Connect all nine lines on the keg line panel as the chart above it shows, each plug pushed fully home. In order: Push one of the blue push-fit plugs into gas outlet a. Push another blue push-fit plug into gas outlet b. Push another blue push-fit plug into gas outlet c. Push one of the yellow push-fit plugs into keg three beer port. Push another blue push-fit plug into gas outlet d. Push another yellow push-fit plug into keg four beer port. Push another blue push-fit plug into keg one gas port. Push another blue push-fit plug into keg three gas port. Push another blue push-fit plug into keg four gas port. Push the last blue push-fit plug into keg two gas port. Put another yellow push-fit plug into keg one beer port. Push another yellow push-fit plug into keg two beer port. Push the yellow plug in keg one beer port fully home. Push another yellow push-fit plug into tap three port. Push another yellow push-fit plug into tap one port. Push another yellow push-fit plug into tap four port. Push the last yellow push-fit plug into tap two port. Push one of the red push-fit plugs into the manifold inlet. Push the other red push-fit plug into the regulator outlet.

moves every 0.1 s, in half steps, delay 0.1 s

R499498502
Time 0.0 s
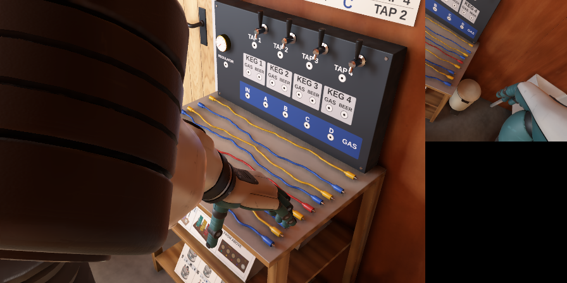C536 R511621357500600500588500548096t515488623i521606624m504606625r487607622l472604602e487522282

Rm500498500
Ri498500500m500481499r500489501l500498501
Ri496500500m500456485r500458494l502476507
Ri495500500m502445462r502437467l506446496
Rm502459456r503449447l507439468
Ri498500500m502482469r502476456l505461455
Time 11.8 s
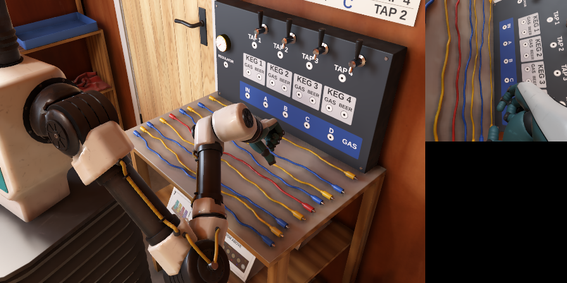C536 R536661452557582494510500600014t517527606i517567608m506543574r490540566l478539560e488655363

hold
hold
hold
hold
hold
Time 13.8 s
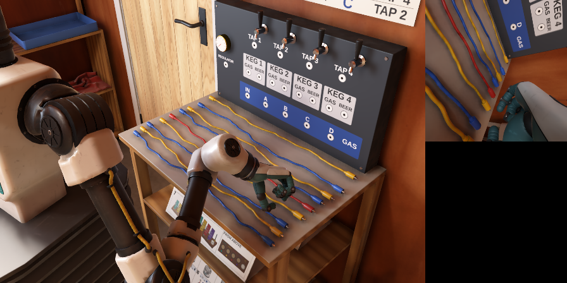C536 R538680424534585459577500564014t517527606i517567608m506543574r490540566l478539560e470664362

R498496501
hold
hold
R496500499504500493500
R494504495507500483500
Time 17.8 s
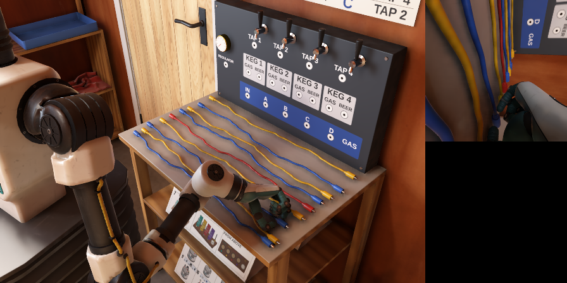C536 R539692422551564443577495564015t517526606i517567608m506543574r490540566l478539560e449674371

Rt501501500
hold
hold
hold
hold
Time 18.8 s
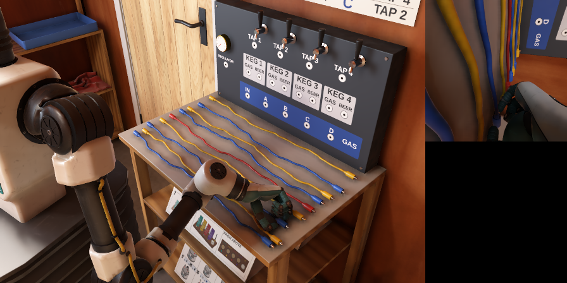C536 R540692421550561439577501564014t517526607i517567608m506543574r490540566l478539560e450674373

R499442502519500515500
R497452505528500523500t499500499
R495462506533500526500
R493474506528500523500
R495480504522500518500
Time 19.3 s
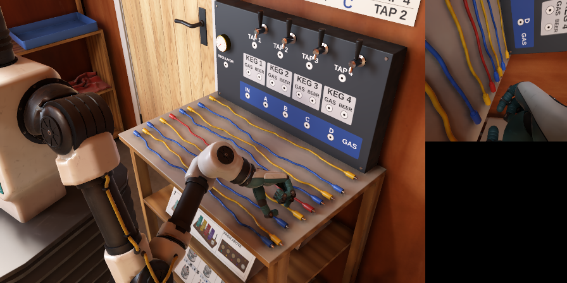C536 R540682422541577451577500564014t517526606i517567608m506543574r490540566l478539560e463669366

hold
R497494503506500505500
R497498503
hold
hold
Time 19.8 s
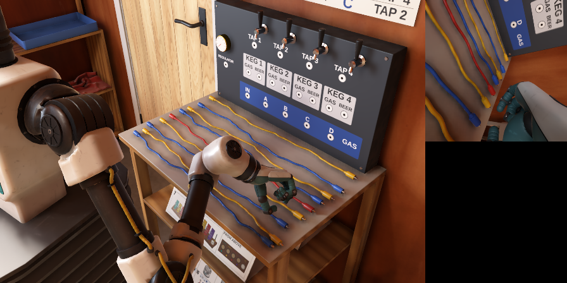C536 R539680423534585460577500564014t517526606i517567608m506543574r490540566l478539560e473661357

R500508500491500492500
R502520499483500486500
R500532500475502480500
R501534498472500477500
R499538498472500477500
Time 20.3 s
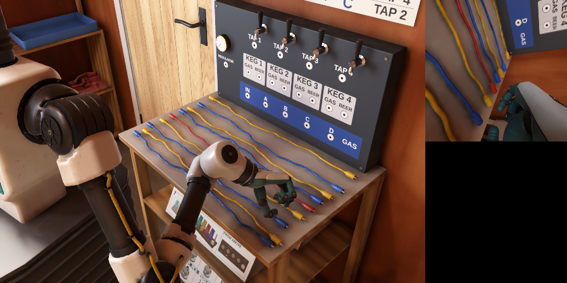C536 R540683422540578452577500564014t517526606i517567608m506543574r490540566l478539560e463669365

R501540496475498478500
R499538498483500486500
R499532498
R498520501498500499500
hold
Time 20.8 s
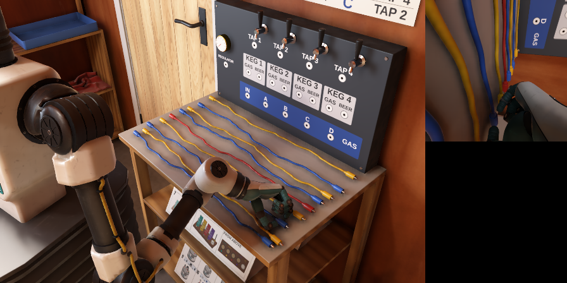C536 R540692421550563440577500564014t517526606i517567608m506543574r490540566l478539560e451674373

hold
hold
Rt501500500
R498488501
R498468501t502500501
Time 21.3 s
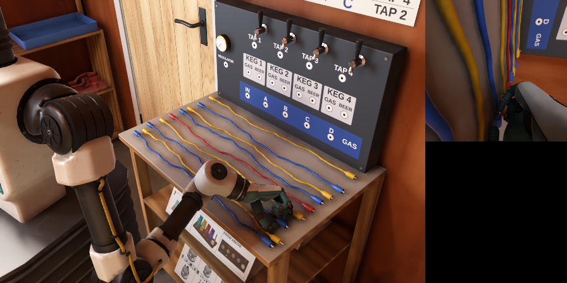C536 R540693421550562440577500564014t516526606i517568608m506543574r490540566l478539560e451674373

R501450502507500504500
R499442502516500510500t501500500
R497446505524500518500t499500500
R495458506530500524500
R493470506528500525500
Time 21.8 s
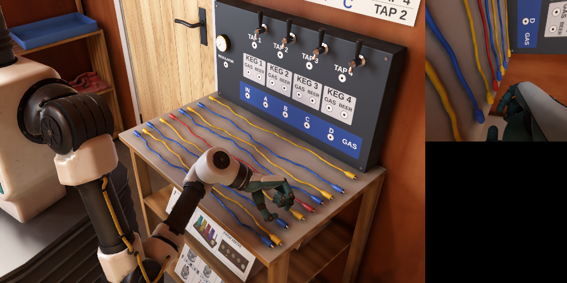C536 R540684422546571446577499564014t518526607i517568608m506543574r490540566l478539560e458672369

R493478504523500522500
R495486504515500514500
hold
hold
R499496502
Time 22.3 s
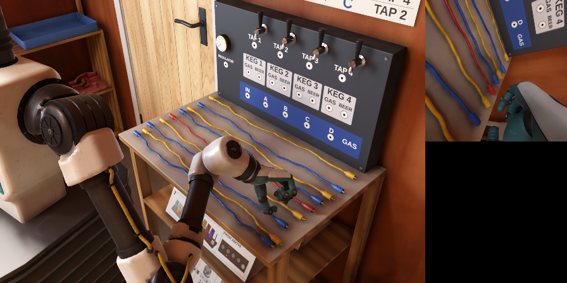C536 R539680423534585459576500565014t517526607i517568608m506543574r490540566l478539560e472661358

hold
hold
R500508500494500493500
R502520499485500486500
R499530498475500480500
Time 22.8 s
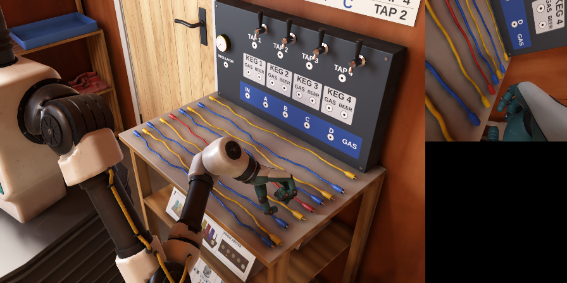C536 R539682422537582456577500564014t517526607i517568608m506543574r490540566l478539560e468665361

R499534498470500476500
R499538498472500475500
R501542498475498478500
R499538498483498486500
R500534500
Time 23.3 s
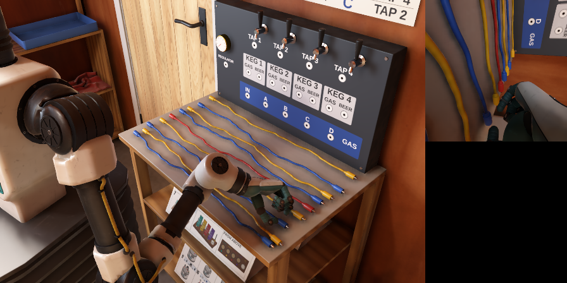C536 R540690421550564441576500565014t517526607i517568608m506543574r490540566l478539560e453673372

R498518501
R498506501
Rt501500500
hold
hold
R498478501t502500500
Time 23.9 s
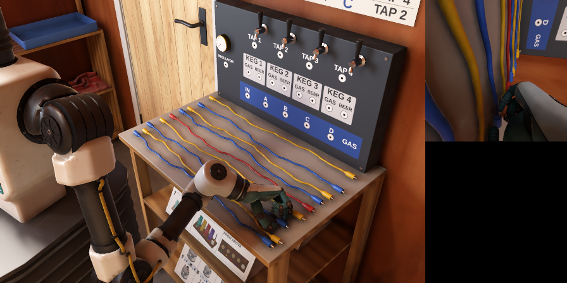C536 R540693421551562440576500565014t516526607i517568608m506543574r490540566l478539560e450674373

R500458500502500501500
R501442502511500507500
R497442503519500515500
R495452506528500523500t499500500
R495464506531500526500
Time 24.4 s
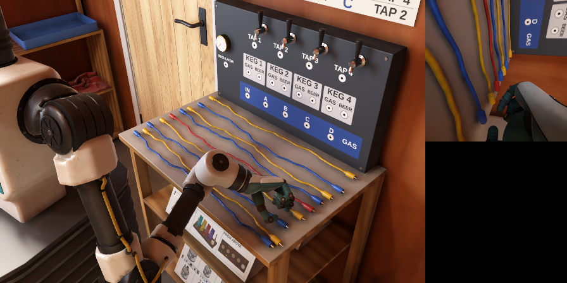C536 R540683422546570446576499565014t518526607i517568608m506543574r490540566l478539560e460671368

R495474504526500524500
R495482504520500517500
R495488504512500511500
hold
hold
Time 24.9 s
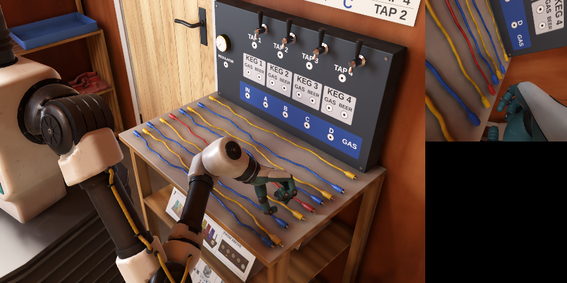C536 R539680423534585460576500565014t517526607i517568608m506543574r490540566l478539560e473660356

hold
R497504505503502489500
R496512507504502478500
R494520508505502469500
R495520510506502465500
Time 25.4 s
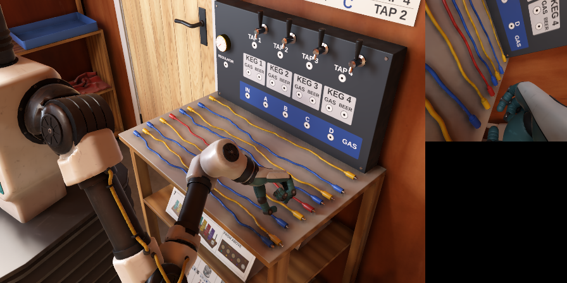C536 R539681424541582461576492564014t517526607i517568608m506543574r490540566l478539560e463666360

R495524510507504467500
R494528508504504472500
R495532506503502482500
R497532503500500492500
R494522495494500500500
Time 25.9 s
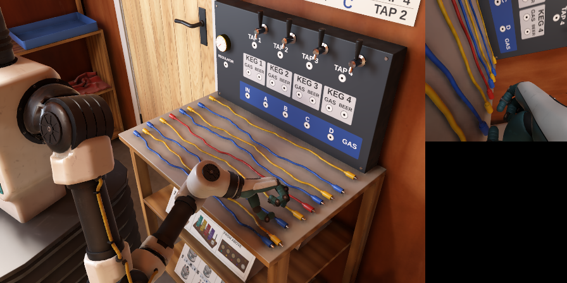C536 R539687425557573463574473562014t517526607i517568608m506543574r490540566l478539560e450671363

R489512491489500503500
R493504490483502505500
R500504494481502506500
R507504496481502506500
R508506498481502506500
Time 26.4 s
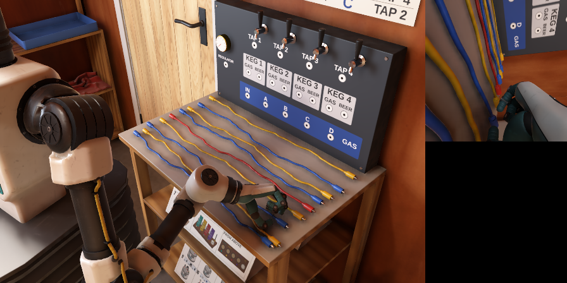C536 R538691423555570455575481563014t517526607i517568608m506543574r490540566l478539560e448672365

R508504498481502506500
R508504498481502506500
R507504496481500506500
R507506496481500506500
hold
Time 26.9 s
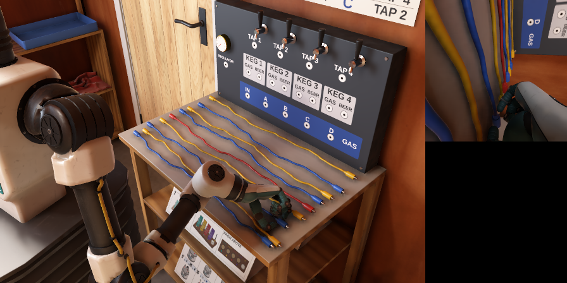C536 R540693422552565444576495564014t517526607i517568608m506543574r490540566l478539560e450673371

hold
Rt501500500
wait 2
R500496500t501505500i500495500
R501496498
hold
R500496500i501495500
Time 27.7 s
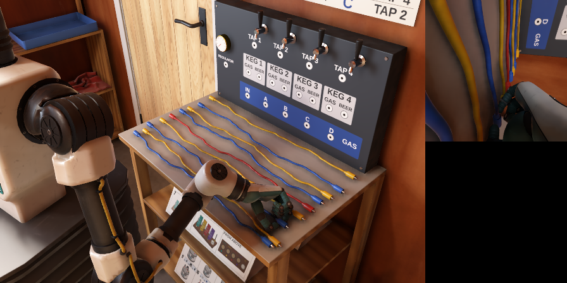C536 R540693421550563441576500565009t517530606i518564608m506543574r490540566l478539560e451674372

hold
Rt500497500i500495500
Rt500496500i500495500
Ri500495500
Ri501495500
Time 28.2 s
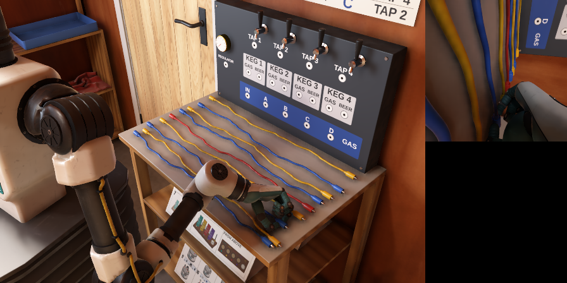C536 R541693421551562440576500565007t517529606i518558608m506543574r490540566l478539560e451674372

Ri501495499
Rt500501500i500499499
R498498501498500501500t500505499i500497498m500500499r500500499l501500499
Rt501508497i501494496m500500497r500500497l501500497
Rt501505498i501496497
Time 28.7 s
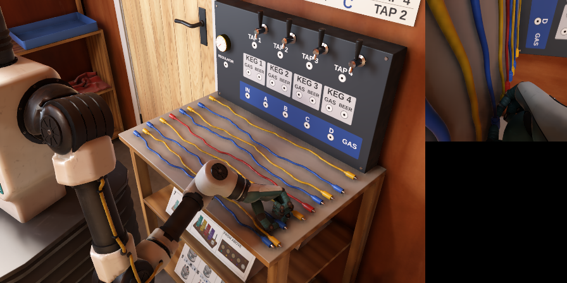C536 R541693421550562440576500565005t517530607i519555608m506543573r490540565l479539559e451674372

Rt500502498i501496497m500500497r500500497l501500497
Rt500502498i501494497m500500497r500500497l501501497
R498488501t500503497i502492496m500500497
R498468501t500504497m500500497r500500497l500500498
R503448510499494498500t500506497i502490496m500500497r500501497l500500498
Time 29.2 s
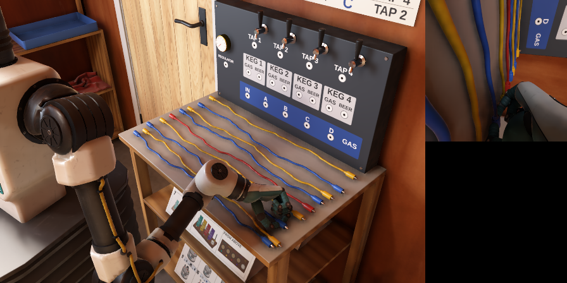C536 R540692421550562440576500565004t518531607i519556608m506544568r490540561l479540554e452674372

R511438522500482500500m500500497l500500498
R522440537500468500500i500490495m500500497r500501498l500501498
R529448548501458502500t500506496r500501498
R533456555502452501500m500501498l500501499
R534458559502450501500t500508494i502488493r500501499l500501499
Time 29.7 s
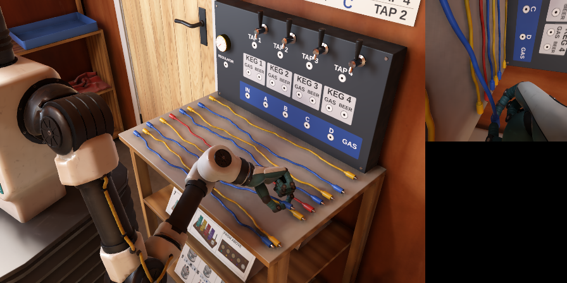C536 R546679429562563453560501580003t519532608i519556609m506544564r490541557l479541552e462670369

R534460559502448501500t500509493i503487492m500501499r499501499
R532460557501450502500t500511492i503485490
R530462558501450502500t500513491i504484489r500501499
R529462560501450502500t500515490i504483488
R526466565502448501500i504482488
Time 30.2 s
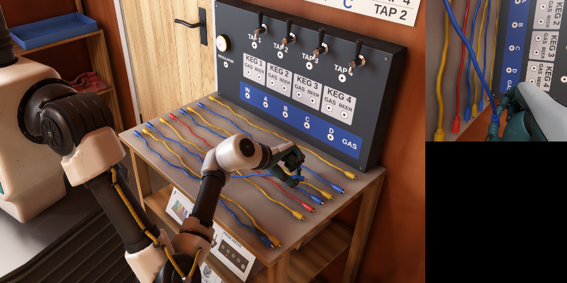C536 R555670444575564483522501598003t519532608i518556609m506545563r490543556l478541551e481658361

R521470569502448501500
R514478573501448502500
R508482575500450500500
R503486580500450500500
R498488582502448499500
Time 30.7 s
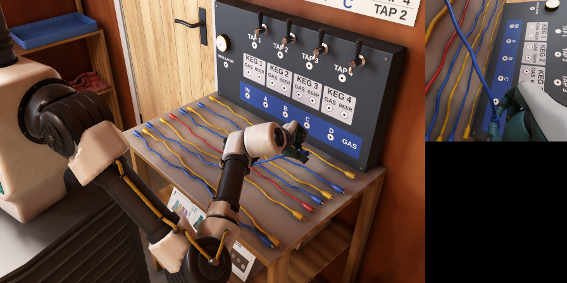C536 R559665461576564513483501599003t519532608i518556609m506545563r490543556l478541551e490653365

R494490585501448502500
R492492586501448502500
R488492593501448502500
R482494599500448500500t499515489
R472496609500452500500
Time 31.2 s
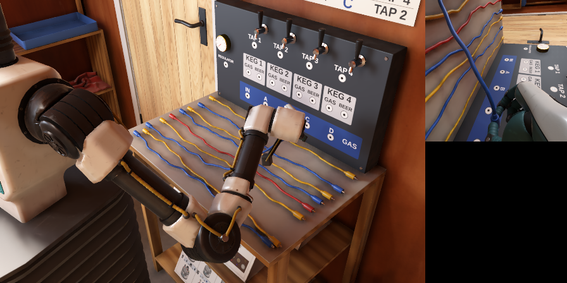C536 R557663483563564543443500582003t519532608i518556609m506545563r490543556l478541551e495656385

R462500618500454500500
R450504626500460500500
R442506626500464500500
R442512618500476500500
R449518607
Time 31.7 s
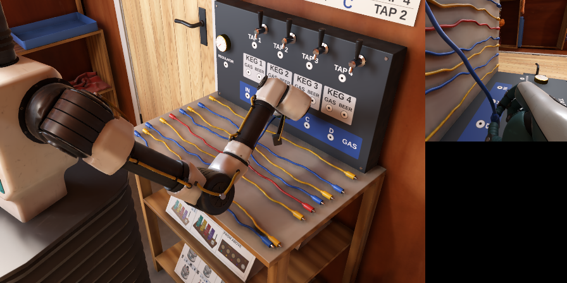C536 R547665513543564563417500556003t519532608i518556609m506545563r490543556l478541551e493654419

R458526590500506500500
R471528569500520500500
R480532552500532500500
R486532544500536500500
R487532539501536498500
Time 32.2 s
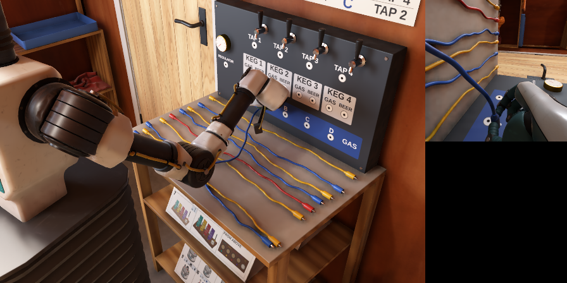C536 R538673535548565559422500563003t519532608i518556609m506545563r490543556l478541551e478654439

R490528536501534498500
R491522526500526500500
R495510512500514500500
Rt498513490i504484489
Rt497509493i503488493m500500499l500501500
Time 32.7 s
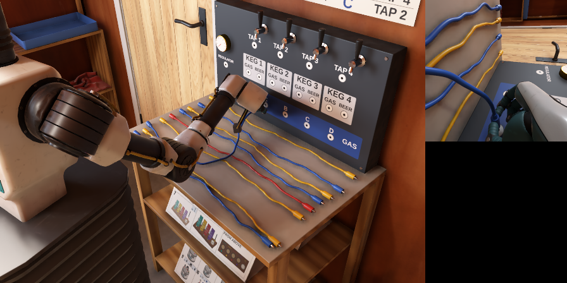C536 R536678541559565549436500577003t519532608i518556609m506545563r490543556l478541551e471654444

Rt497506494i502490494
hold
Rt499505495i502489494
R498496499
R499494496
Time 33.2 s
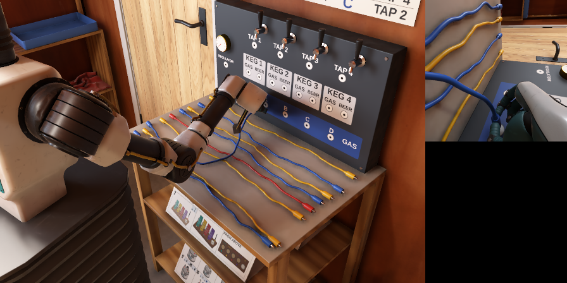C536 R536678541559564549436500577003t516533607i518557609m506545562r490543556l478542551e471655443

hold
R498496499
hold
hold
hold
